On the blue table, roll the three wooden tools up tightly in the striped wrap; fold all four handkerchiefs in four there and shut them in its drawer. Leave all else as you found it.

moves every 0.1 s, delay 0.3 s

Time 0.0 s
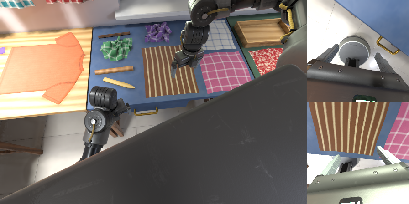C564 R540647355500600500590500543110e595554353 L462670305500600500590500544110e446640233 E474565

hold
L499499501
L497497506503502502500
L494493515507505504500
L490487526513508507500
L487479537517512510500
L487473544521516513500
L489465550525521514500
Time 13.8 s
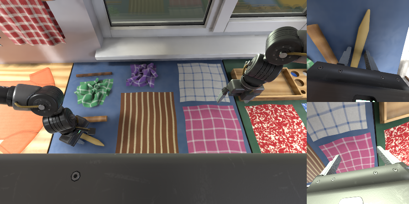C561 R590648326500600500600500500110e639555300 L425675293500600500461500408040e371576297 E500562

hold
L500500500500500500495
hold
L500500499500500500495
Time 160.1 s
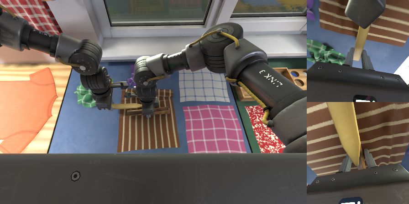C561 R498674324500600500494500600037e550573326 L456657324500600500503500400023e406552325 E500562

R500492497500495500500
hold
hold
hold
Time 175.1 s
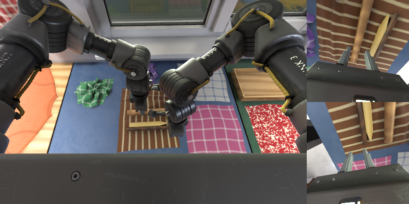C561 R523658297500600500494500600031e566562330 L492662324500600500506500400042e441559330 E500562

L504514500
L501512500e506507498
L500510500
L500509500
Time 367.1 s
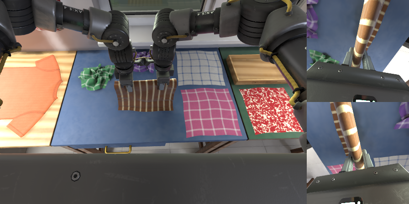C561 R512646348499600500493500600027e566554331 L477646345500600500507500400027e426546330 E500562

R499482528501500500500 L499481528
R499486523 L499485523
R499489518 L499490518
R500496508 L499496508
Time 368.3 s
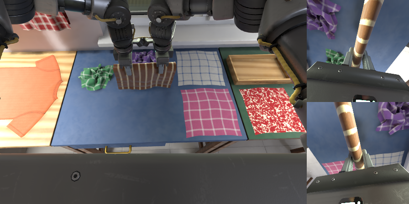C561 R512638360499600501493499600027e559544330 L476638358500600500507500400027e430539330 E500562

R502523468 L502522468
R502526467 L501525467e499516500
R502527467 L501527467
R502528468e500518499 L501528468
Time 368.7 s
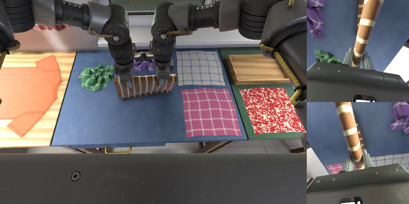C561 R512646348499600501493499600027e565549331 L477646346500600500507500400027e427544330 E500562

R502528469e500523498 L502528469
R501525471e502525497 L501525471
R501522473 L501522473
R501518476 L501518475
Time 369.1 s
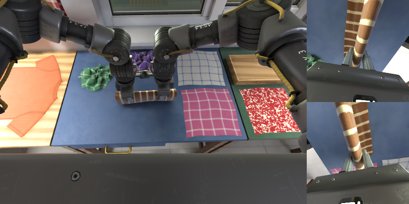C561 R513656336499600501493499600027e566557331 L477656333500600500507500400027e427552330 E500562

R501517476 L501516476
R501513479 L501513479
R501510481 L501511481
R501507485 L501508485
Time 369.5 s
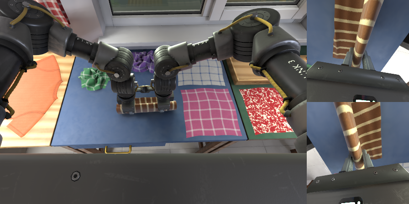C561 R513665325499600501493499600027e567566329 L478665323500600500507500400027e428560330 E500562

R500506487 L500505487
R500503492 L500503492
R500501497
hold
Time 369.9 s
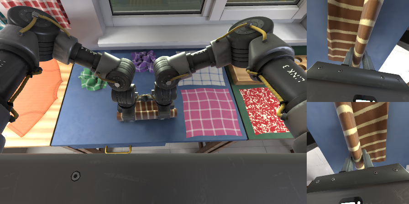C561 R514669318499600501493499600027e567571328 L478669316500600500507500400027e429565329 E500562

hold
hold
hold
hold
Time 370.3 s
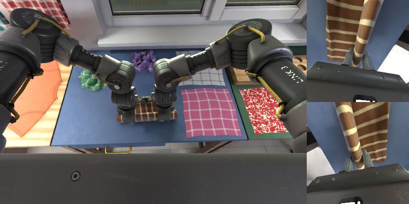C561 R514670317499600500493500600027e566572328 L478670314500600500507500400027e430566329 E500562

hold
hold
hold
hold
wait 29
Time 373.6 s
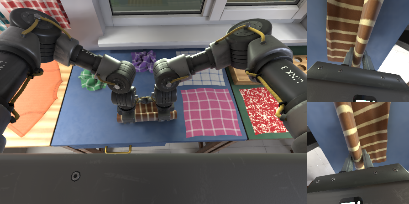C561 R514670317499600500493500600027e566572328 L478670314500600500507500400027e430566329 E500562

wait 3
R500501498 L500501498
R500502496 L500502496
R500503495 L500503495
R501503496 L500502496
R501502497 L500502497
hold
L500501499
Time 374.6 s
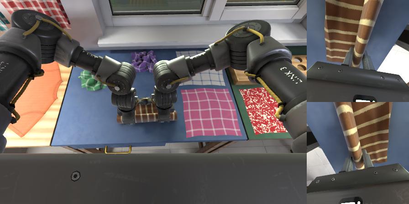C561 R514671316499600501493499600027e566573328 L478671313500600500507500400027e430567329 E500562

hold
hold
hold
hold
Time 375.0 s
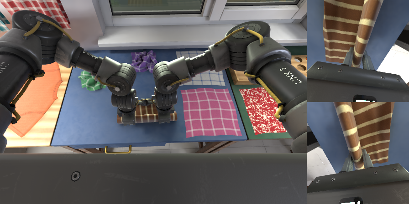C561 R514671315499600500493499600027e566573328 L479671313500600500507500400026e430568329 E500562

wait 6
R500500500500500500510 L500501500500500500510
R500500501 L500501501
R500500501500500500513 L500501501500500500514
hold
R500500501500500500509 L500500501500500500508
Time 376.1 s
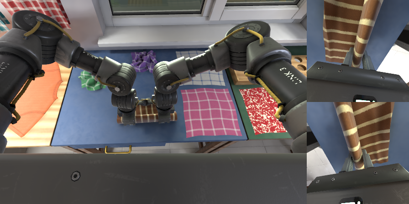C561 R514671315499600500493499600027e566573328 L479671313500600500507500400026e430568329 E500562

hold
R500500501500500500508 L500499501500500500509
R499500501 L500499501
R499500501500500500509 L500500502500500500508
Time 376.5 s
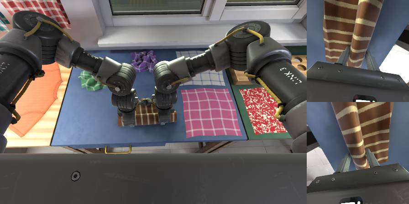C561 R514671315499600500493500600049e566573328 L478671313500600500507500400049e430568329 E500562

R500499501
R500499501 L500499501
R500495502 L500495501e500492502
R500490501500500501500 L500490501500500499500
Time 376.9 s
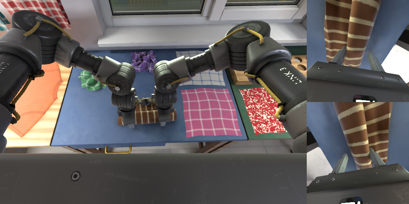C561 R514671316499600500493500600066e566573328 L478671313500600500507500400066e430568329 E500562

R501483501500500503500 L500484501500500498500
R501480501500500504503 L499479501500500496503
R501480502500500504500 L499479502500500496500
R501483503499500504496e514488502 L498483503500500495497
